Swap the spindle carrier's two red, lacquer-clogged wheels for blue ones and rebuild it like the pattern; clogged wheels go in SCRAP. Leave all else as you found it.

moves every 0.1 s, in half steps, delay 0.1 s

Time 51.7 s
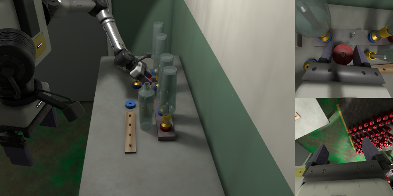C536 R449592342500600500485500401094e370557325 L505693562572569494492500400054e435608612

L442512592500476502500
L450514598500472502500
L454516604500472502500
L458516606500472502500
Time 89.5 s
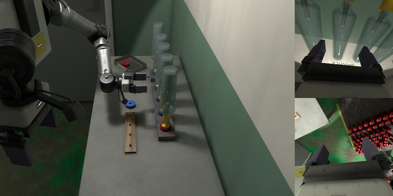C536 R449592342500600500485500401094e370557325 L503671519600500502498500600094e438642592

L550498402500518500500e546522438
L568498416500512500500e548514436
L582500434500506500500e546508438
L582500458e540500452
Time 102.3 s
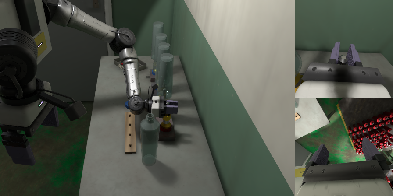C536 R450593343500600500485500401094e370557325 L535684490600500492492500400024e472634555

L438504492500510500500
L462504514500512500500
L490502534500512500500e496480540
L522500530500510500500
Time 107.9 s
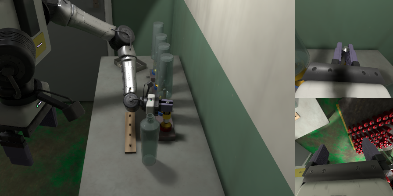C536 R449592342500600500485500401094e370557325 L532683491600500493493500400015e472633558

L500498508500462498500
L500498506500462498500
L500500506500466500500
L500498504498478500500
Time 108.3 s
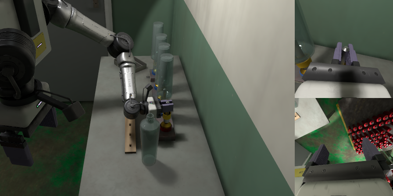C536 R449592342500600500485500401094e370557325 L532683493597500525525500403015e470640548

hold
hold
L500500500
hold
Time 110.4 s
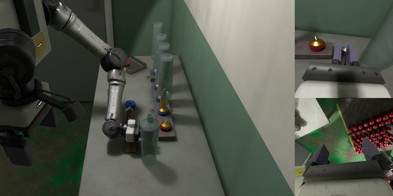C536 R449592342500600500485500401094e370557325 L511702468600500494494500400015e464650535

L500502502500500500513
hold
hold
hold
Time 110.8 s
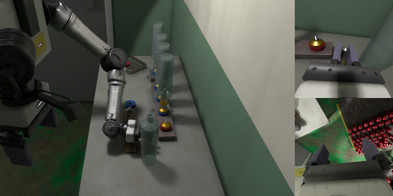C536 R449592342500600500485500401094e370557325 L511702469600500494494500400022e464650535

L500500500
hold
L496500500500500500536
L476500502
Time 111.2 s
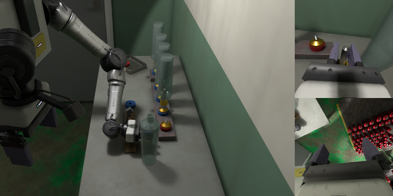C536 R449592342500600500485500401094e370557325 L511702469600500494494500400037e463650535

L452500506
L436500518500500504500
L436498532500498510500e494502538
L466498556502496518500e504486558
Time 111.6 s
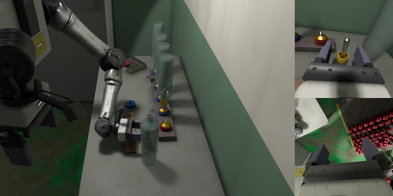C536 R449592342500600500485500401094e370557325 L499702472600504494494500400064e462652541

L504498574502496524500e510472574
L550498578500496528500e518456576
L582502568500494532500
L600506546500494534500
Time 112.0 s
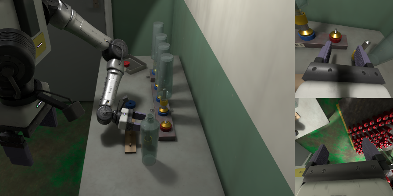C536 R449592342500600500485500401094e370557325 L507702488597524498498500400064e465644555

L602510528500494534500
L590518514500496524500
L574524506500498512500
L544522500
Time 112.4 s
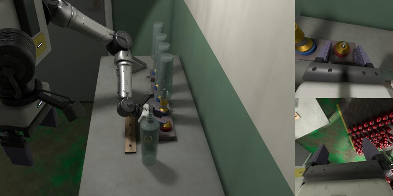C536 R449592342500600500485500401094e370557325 L526706492591540501501500400064e469638556

L522514500500500502460
L508508500500500500460
L504504500500500500460
hold
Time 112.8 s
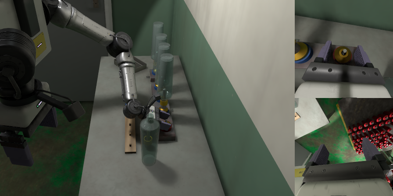C536 R449592342500600500485500401094e370557325 L529708492591541501501500400064e469639554

hold
L500500500500500500460
L500500500500500500460
L500500500500500500490
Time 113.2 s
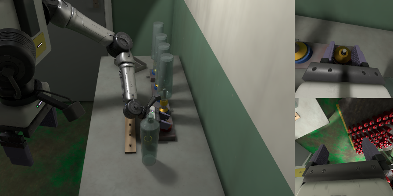C536 R449592342500600500485500401094e370557325 L529708492591541501501500400047e469639554

L500500500500500500490
L500500500500500500490
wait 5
L500480500e510484506
L500458502
L498432504
L490418508500498500500
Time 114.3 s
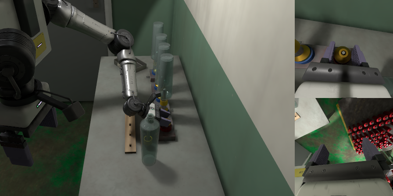C536 R449592342500600500485500401094e370557325 L529700492591541500501499400047e471634557

L468424524502494500500
L446442540500490498500
L430468554500486498500e482490552
L424490564500482500500e474502546
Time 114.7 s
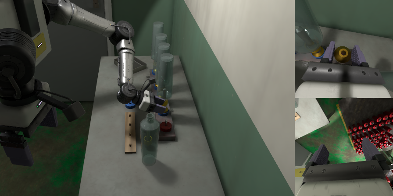C536 R449592342500600500485500401094e370557325 L521687498591541505506499400047e471630565

L424508570500480500500e466512544
L424520572500480498500e462518540
L426532572500478498500e462522536
L430538572500478500500
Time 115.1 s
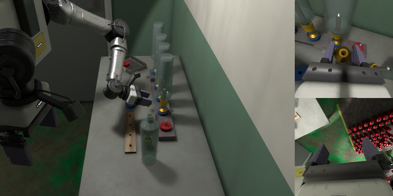C536 R449592342500600500485500401094e370557325 L503691515589541520522499402047e462632577

L434542570500480500500
L434546570502480500500
L436550570502480500500
L438550568500482500500
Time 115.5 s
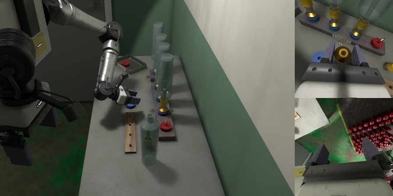C536 R449592342500600500485500401094e370557325 L490699528586541531534500406047e455636582

L442544562500486500500
L450538554500490500500e472510518
L464528536e482504512
L480516520
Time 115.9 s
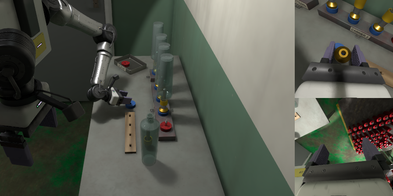C536 R449592342500600500485500401094e370557325 L479708540583541539543500410047e447640587

L490506508
hold
hold
hold
hold
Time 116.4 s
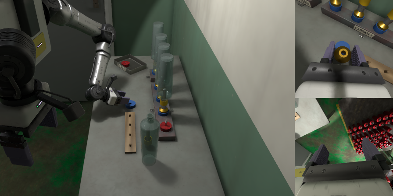C536 R449592342500600500485500401094e370557325 L477709542582541539543500410047e446640588

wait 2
L516502508
L528506514
L534512516
L530518514
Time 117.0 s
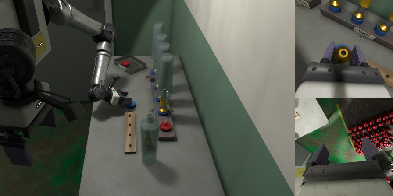C536 R449592342500600500485500401094e370557325 L481710544583541539543500410047e446639588

L518520508
L508516504
L502512500
L500508500
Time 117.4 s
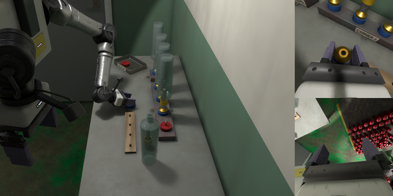C536 R449592342500600500485500401094e370557325 L484714545582541539543500410047e447640587

hold
L500500500500500500511
hold
hold
hold
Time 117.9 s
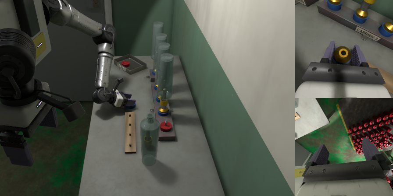C536 R449592342500600500485500401094e370557325 L484715545582541539543500410047e447640587

hold
hold
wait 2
L494486494500500500515
L492470482
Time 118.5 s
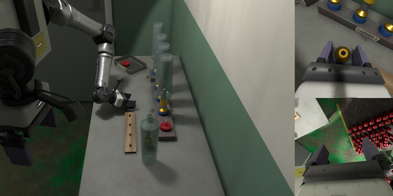C536 R449592342500600500485500401094e370557325 L484715545582541539543500410058e447640587

L508460458498500504500
L532458432496502508500e536492474
L550464416496504510500
L560474412494506514500
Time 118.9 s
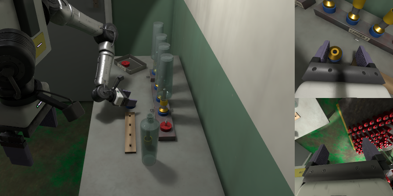C536 R449592342500600500485500401094e370557325 L488706535581545537542500409073e453638583

L564484414492506516500
L566488414492504516500
L568490414494504516500
L570494416494506516500
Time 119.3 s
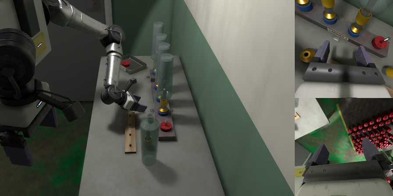C536 R449592342500600500485500401094e370557325 L500703518577554533539500408073e459638574

L572500418492506516500e542492436
L574504422492506516500
L578512428494504514500
L574524440496504510500
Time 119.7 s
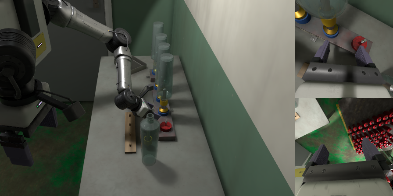C536 R449592342500600500485500401094e370557325 L515703501571565527536500407073e468637560

L560534464498502506500
L542540490
L524532504
L510522508500502500460
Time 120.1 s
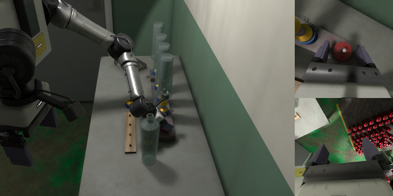C536 R449592342500600500485500401094e370557325 L529710492568569525534500406073e471639548

L504512504500502500460
L502506502500500500460
hold
hold
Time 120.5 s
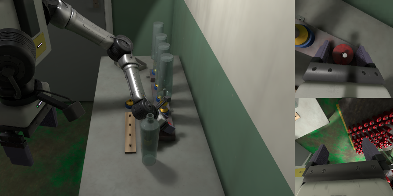C536 R449592342500600500485500401094e370557325 L530713493568569525534500406073e471640547

L500500502500500500460
L500500500500500500460
L500500500500500500490
L500500500500500500490
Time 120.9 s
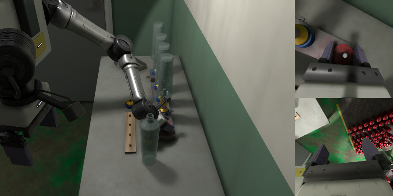C536 R449592342500600500485500401094e370557325 L530713493568569525534500406053e471640547

L500500500500500500490
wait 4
L500478500
L500452500
L500426500
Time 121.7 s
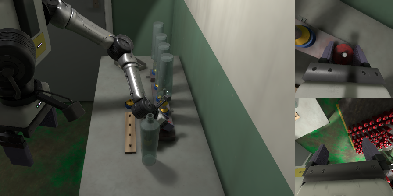C536 R449592342500600500485500401094e370557325 L530710493568569525534500406053e471640547

L494414504
L474420514e510460546
L450442530500500500490
L432466550500500500490
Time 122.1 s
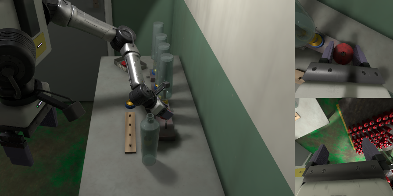C536 R449592342500600500485500401094e370557325 L525692496568569524534500406051e473631558

L424482566500500500490
L428492580
L434500588
L442506594
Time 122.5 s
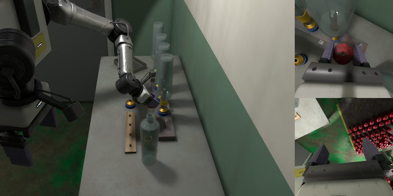C536 R449592342500600500485500401094e370557325 L510689512569569524533500406051e466628576

L448508598
L456510602500498500500
L462512602500496500500e448468574
L466512604500494502500
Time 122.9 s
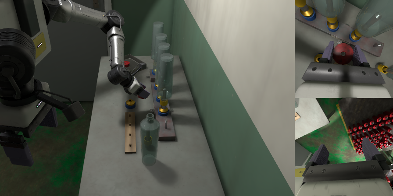C536 R449592342500600500485500401094e370557325 L501691531568569525534500406051e457625590

L472512606500492502500
L476512608500490502500
L478514608500490502500
L482514608500488502500
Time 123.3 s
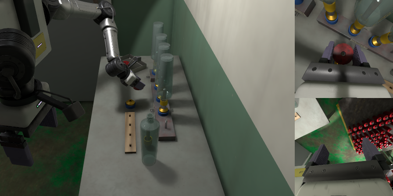C536 R449592342500600500485500401094e370557325 L495693553566570529540500408051e445617604

L486514608500488502500
L488514608500490502500
L490514608498490502500
L492516610498490502500
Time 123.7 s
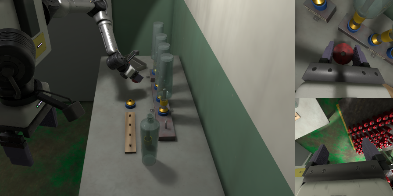C536 R449592342500600500485500401094e370557325 L492697579562571534548500412051e431608614

L494516610500490502500
L496514608500490502500
L496514606498488502500
L496514608498488502500
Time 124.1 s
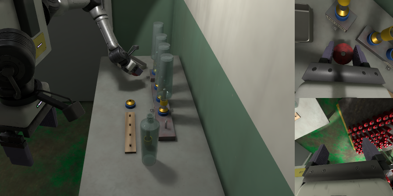C536 R449592342500600500485500401094e370557325 L491700600559572537554500416051e426604617

L496516608500490502500
L496516608500492500500
L498516608e496492502
L496516608500498500500
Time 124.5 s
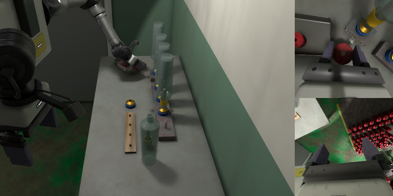C536 R449592342500600500485500401094e370557325 L490704626555573541559500420051e423601619

L496514606
L490516598500498502500
L488514590
L490512568
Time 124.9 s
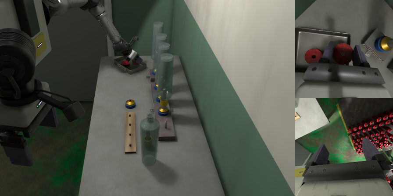C536 R449592342500600500485500401094e370557325 L489707645555573541560500420051e423602618

L492508546
L494504522
hold
hold
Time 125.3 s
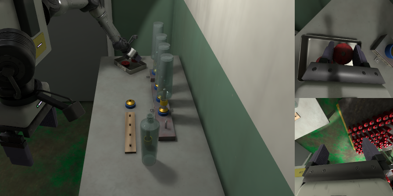C536 R449592342500600500485500401094e370557325 L487709654554573541560500420051e423605618

hold
L500520500
L500540498
L500546496
L500538498
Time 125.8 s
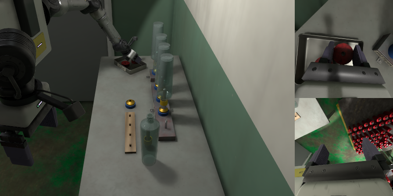C536 R449592342500600500485500401094e370557325 L487713654555573541560500420051e424609616

L500524502
L500514502
L500506500
L500502498500500500514
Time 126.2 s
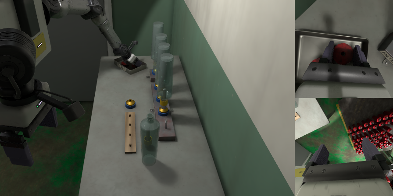C536 R449592342500600500485500401094e370557325 L487719654554573541560500420051e426615614

L500500500
hold
hold
hold
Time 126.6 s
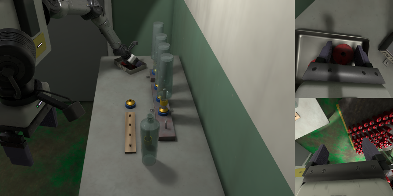C536 R449592342500600500485500401094e370557325 L487719654554573541560500420065e426615614

hold
L500480500500500500509
L498456502
L484432506
